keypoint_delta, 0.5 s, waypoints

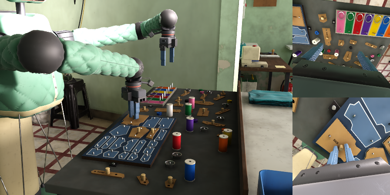R -58 415 1212, 0 100 0, 69 1 -73, 21. L 105 222 1475, 0 100 0, 41 0 91, 110. Camera 1250, 0 27 96, 100 1 0

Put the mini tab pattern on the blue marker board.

R500468487493500509511499490 L500500500500500500500500500
